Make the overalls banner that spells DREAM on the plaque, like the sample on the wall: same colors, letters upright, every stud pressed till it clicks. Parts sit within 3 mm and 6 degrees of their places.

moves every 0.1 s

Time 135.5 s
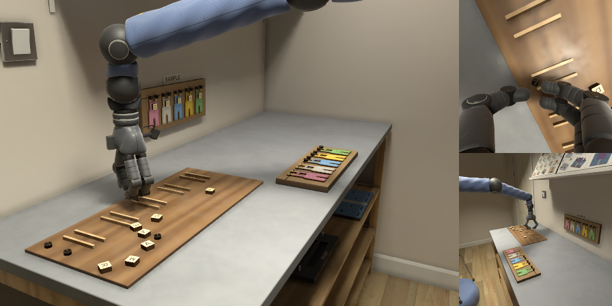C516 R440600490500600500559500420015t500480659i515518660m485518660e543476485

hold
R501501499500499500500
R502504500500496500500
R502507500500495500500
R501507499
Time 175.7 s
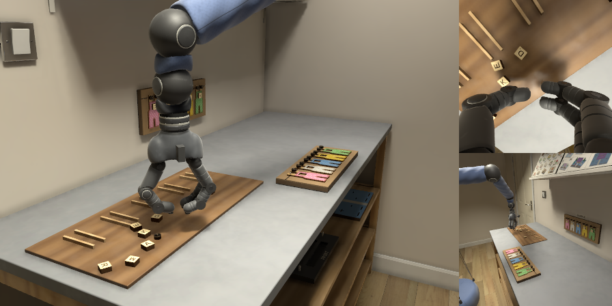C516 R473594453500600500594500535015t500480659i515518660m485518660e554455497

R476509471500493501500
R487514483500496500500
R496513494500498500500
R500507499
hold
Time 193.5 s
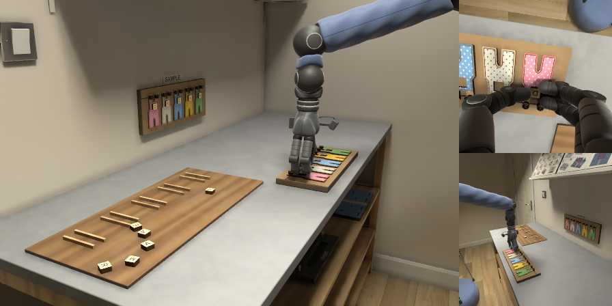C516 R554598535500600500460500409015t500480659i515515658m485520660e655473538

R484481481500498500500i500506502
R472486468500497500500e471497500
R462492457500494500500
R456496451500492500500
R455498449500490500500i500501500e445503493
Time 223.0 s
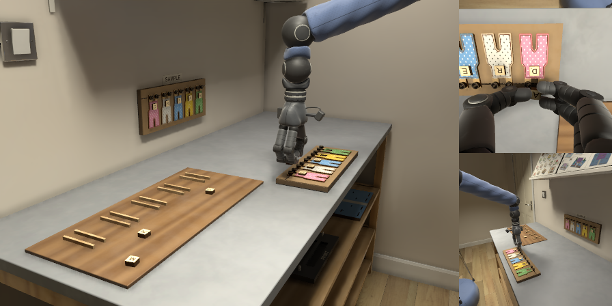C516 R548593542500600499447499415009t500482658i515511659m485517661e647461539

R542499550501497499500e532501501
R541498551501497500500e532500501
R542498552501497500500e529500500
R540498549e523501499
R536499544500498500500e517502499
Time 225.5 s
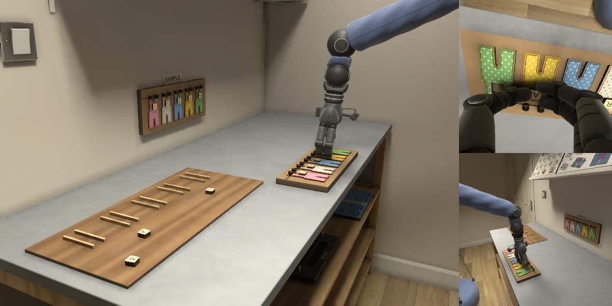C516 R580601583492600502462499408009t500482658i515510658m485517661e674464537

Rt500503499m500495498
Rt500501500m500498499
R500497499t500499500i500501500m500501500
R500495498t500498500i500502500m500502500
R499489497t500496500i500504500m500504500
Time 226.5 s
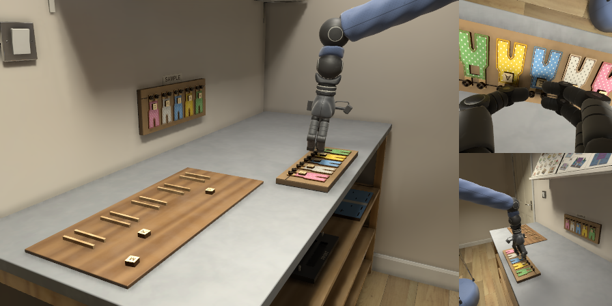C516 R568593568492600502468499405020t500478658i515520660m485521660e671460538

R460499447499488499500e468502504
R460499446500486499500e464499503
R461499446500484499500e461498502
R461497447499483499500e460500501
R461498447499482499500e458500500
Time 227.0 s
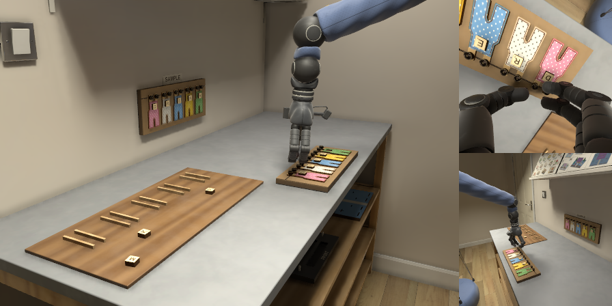C516 R547593540494600500496499400021t500478659i515520660m485521660e652459539

R461498447500482500500e455499497
R460498448500483500500e454500496
R461499446500483499500e450500494
R461498446500482499500
R460498446500482499500
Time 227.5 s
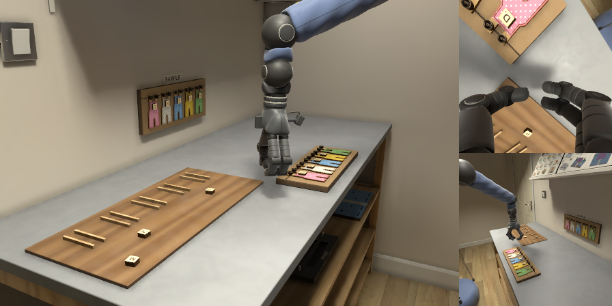C516 R527593514496600499526500403021t500478659i515520660m485521660e626458536

R460498447500483500500e449503487
R460499446500483500500e447501484
R461499446500482499500e446500482
R461498448500482499500e445499478
R460497447500483500500e446501475
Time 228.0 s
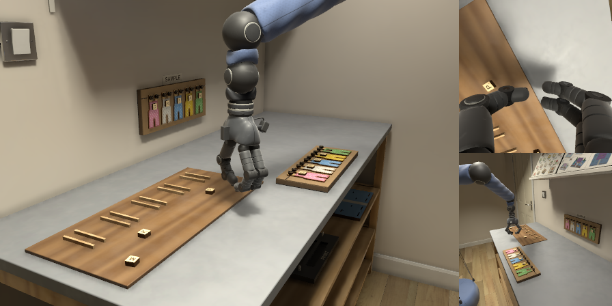C516 R503593483498600498558499419021t500478659i515520660m485521660e596457527

R461500446501483500500e446502472
R461499446501482500500e447503469
R461497447501483500500e448501466
R461498447501483500500e449502463
R460498447501483500500e451500462
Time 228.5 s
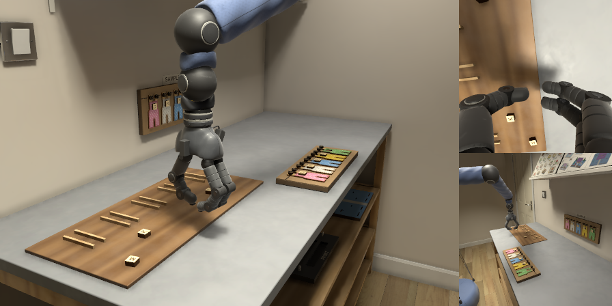C516 R484593458499600499579500439021t500478659i515520660m485521660e567457509

R461500446500483500500e452503457
R461498447500484500500
R462498449501486500500
R464499451501488501500
R470504458501491501500
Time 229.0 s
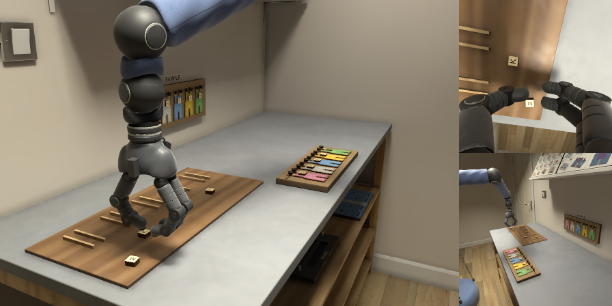C516 R463594430501600500593499463021t500478659i515520660m485521660e543458485

R477508468500493501500
R487511480500496501500e485510480
R495512492e492509490
R500508498
hold
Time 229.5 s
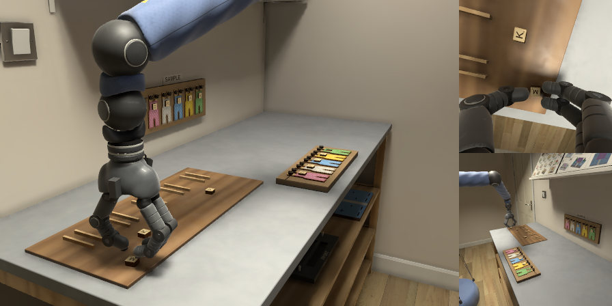C516 R456599421500600500595500470021t500478659i515520660m485521660e536462475

hold
hold
R500503498500499500500
R500507498500498500500
R500507498
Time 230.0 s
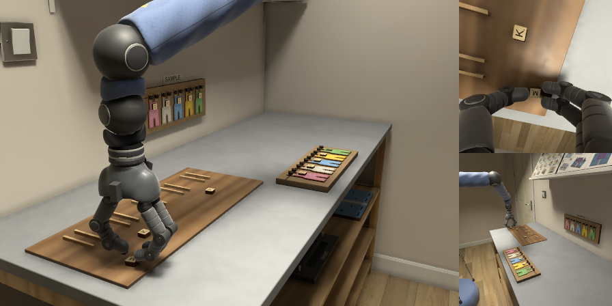C516 R456602421500600500596500471021t500478659i515520660m485521660e536463475

R500505499
R501503499
R501502499t500505500i500496500m500496500
Rt500506500i500495500m500495500
R500500498
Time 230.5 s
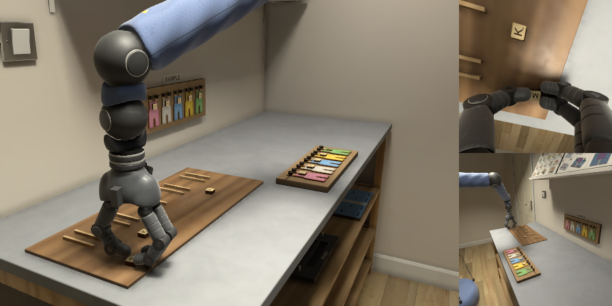C516 R456603421500600500596500471014t500481659i515518660m485518660e536465475

Rt500503500i500496500m500496500
Rt500499499i500500499m500499499
Rt500501498i500499499m500498499
Rt500503497i500499499m500497498
Rt500503498
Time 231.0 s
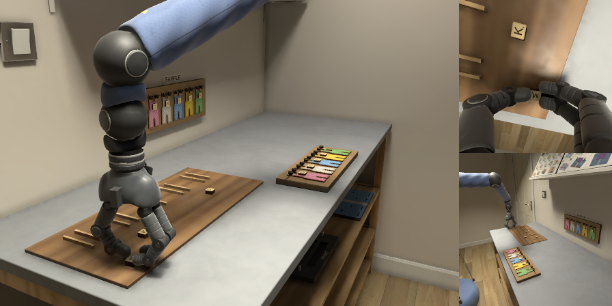C516 R456603421500600500596500471012t500482658i515515659m485517660e535465475

Rt500504499i500498500m500496499
R501495499
R501489499
R504482505i500499500m500494498
R512475515500501500500t500504498
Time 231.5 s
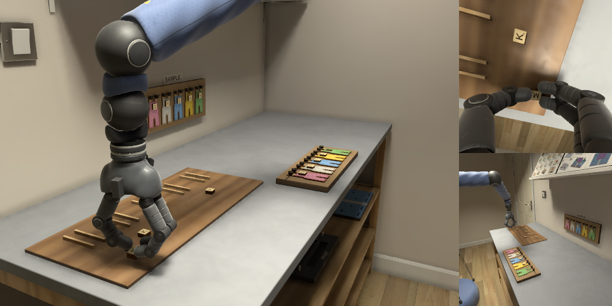C516 R457598423500600500596500471010t500483659i515513659m485518661e537462477

R523476529500504500500
R534486543500507500500e532489541
R540495552500509499500e537494544
R540499553500511499500e540498544
R540499554500514499500e543500543
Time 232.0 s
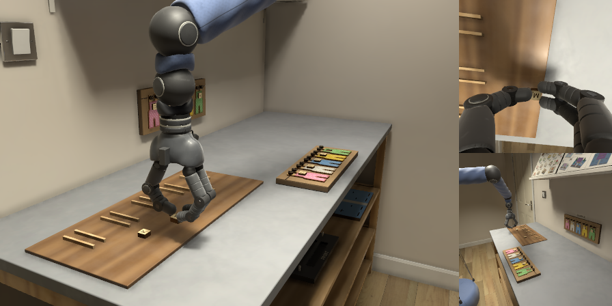C516 R476593448499600500590501456010t500483659i515512659m485518661e555456498

R541500552500516499500e545502541
R541499553500517499500e547502539
R541498553500518500500e549502536
R541500553500518500500
R541499553500518499500i500499500m500493497
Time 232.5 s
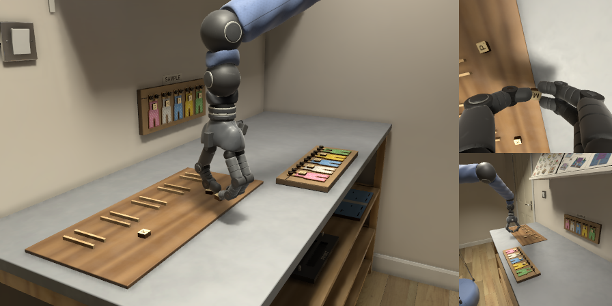C516 R498593477499600500571500430010t500483659i515512659m485518661e581456519

R542500553500518499500
R541498553501518500500
R541498553501517500500e549494521
R540498553500517499500e549498518
R540497553500518499500e551503516
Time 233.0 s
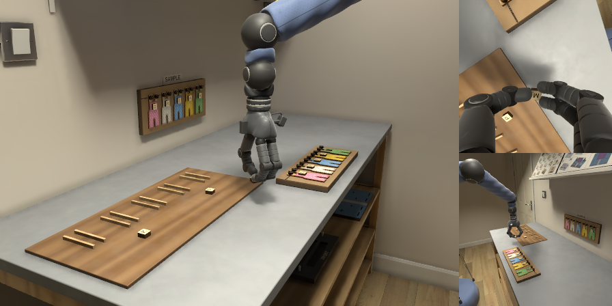C516 R520594506500600500544500410009t500483659i515512659m485517661e610456532

R541499553500518499500e550505514
R540497554501518500500e547501511
R541498553501518500500
R541499551500517499500
R540498552500517499500e542504506
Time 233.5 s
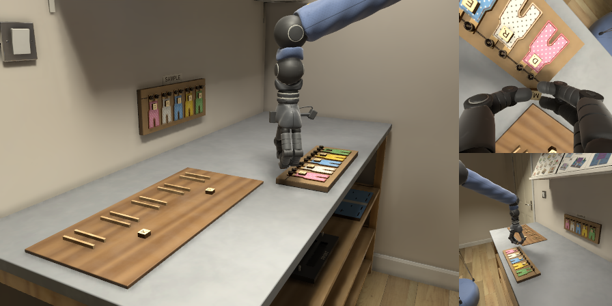C516 R542593536500600499512499401009t500483659i515512659m485517661e637457538

R540498554501518500500e540502504
R539499553501517500500e534502502
R540499553501517500500
R541498553501518500500
R541497552501518500500t500503499m500492496
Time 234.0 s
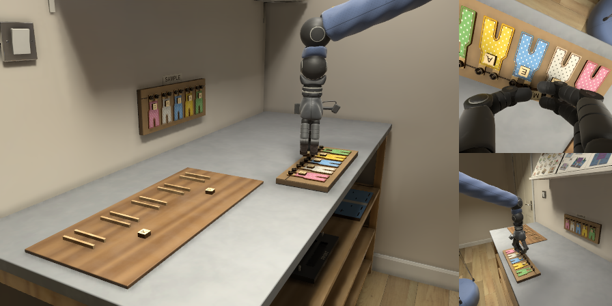C516 R564593565499600500479500402009t500483659i515512659m485517661e658459539

R540498552501516499500e519502500
R539498551501514499500e514501500
R538498550501513500500e513504499
R536500546501511500500e508505499
R530501539501507500500
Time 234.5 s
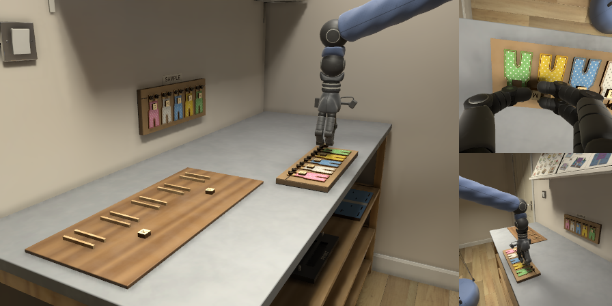C516 R585594592500600500456499410010t500482660i515512659m485517661e668460538

R520504527501505500500
R511509513
R504508504
R501503500
hold
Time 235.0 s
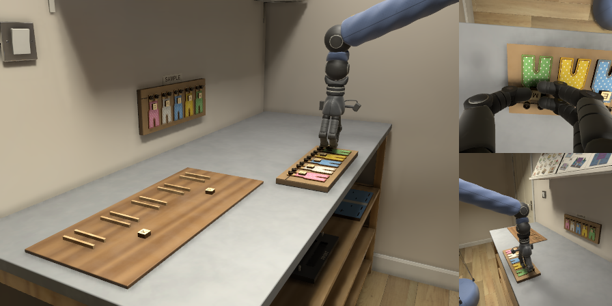C516 R589598598500600500454500411010t500482660i515512659m485517661e668462538

hold
hold
hold
hold
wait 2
R500499499500498500500
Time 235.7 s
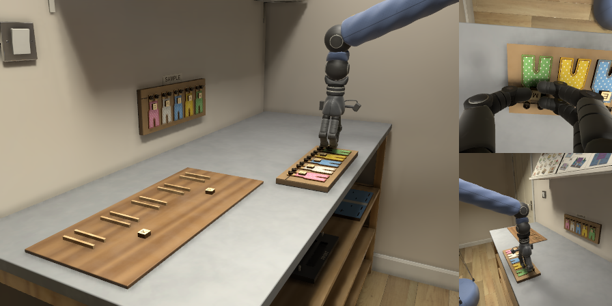C516 R589598598500600500454500411010t500482660i515512659m485517661e668462538

R499501500500495500500
R499502500
R500502499500498500500
R500502499
R500501498
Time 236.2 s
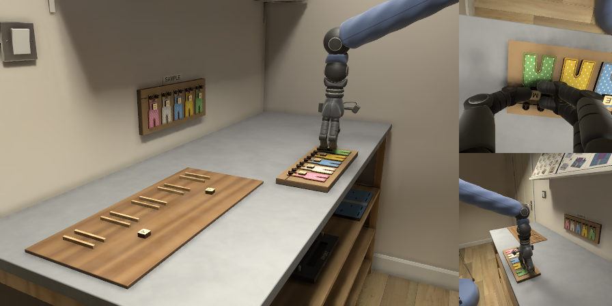C516 R589599599500600500458500409010t500482660i515512659m485517661e666463538

R500501498
R500502498
R500501499
hold
hold
Rt500502499m500497499
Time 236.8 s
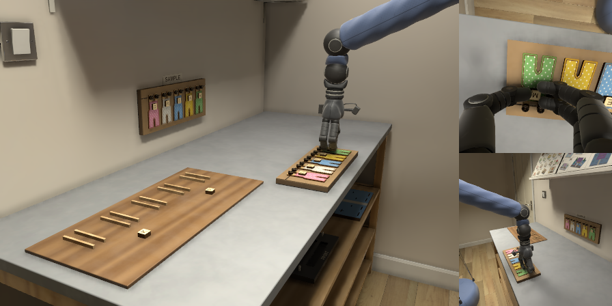C516 R589601599500600500459500409010t500482660i515512659m485516660e666463538

R500497499t500500499m500499500
Rt500498500i500502500m500502500
R500496498t500497500i500503500m500503500
R501490498t500495500i500507500m500505500
R501482498t500497500i500506501m500502500
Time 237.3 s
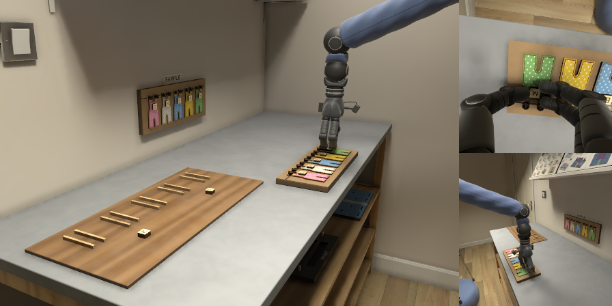C516 R589598599500600500459500409018t500478659i515516659m485520661e667462538

R499473496t500491499i500513501m500509499
R497466493t500485501i500519504m500517503
R493460485t500483508i500519509m500519509
R488458477t500488508i500514508e505484499
R484459470
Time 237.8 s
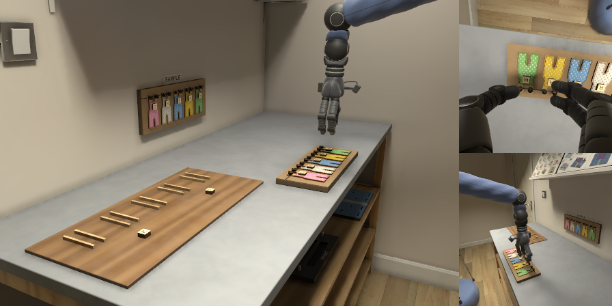C516 R584579592499600501459500409058t500459666i515539668m485540669e673456537

R482462466i500503502
R481465464
R481467464
R482470466
R484473470e494489500
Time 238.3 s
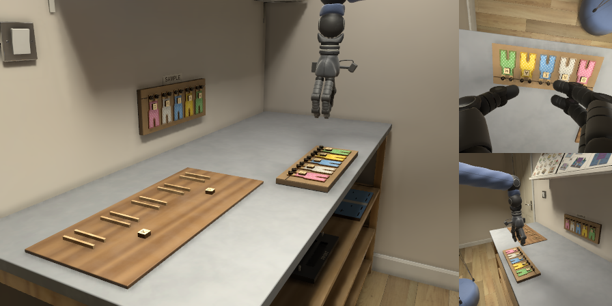C516 R576564576499600501458501409060t500459668i515541669m485541669e675451537

R487477475
R489481480t500499500
R493487485
R495490489500500500500e496493500
R498494493
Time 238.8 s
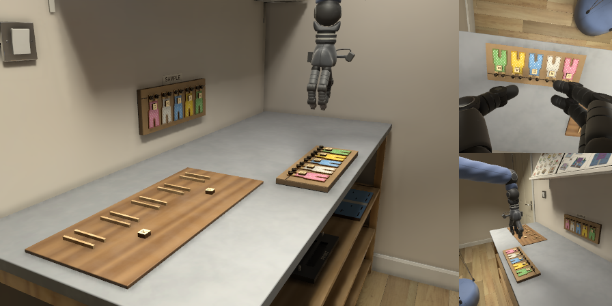C516 R570555566499600501458500409060t500458667i515541669m485541669e673446537

hold
hold
hold
R500498499
hold
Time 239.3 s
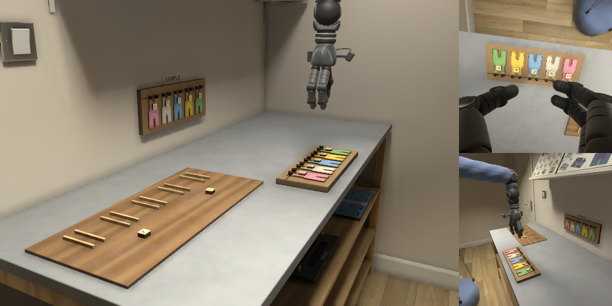C516 R570555566499600500458500409060t500458667i515541669m485541669e673446537

hold
hold
hold
hold
hold
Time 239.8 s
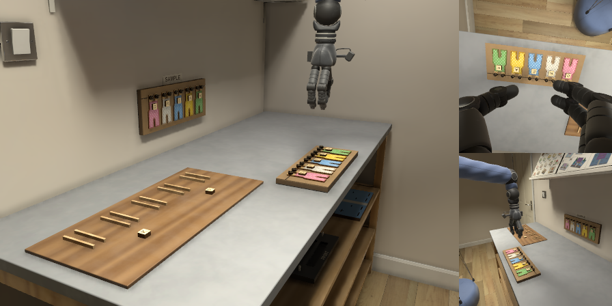C516 R570555566499600500458500409060t500458667i515541669m485541669e673446537

done
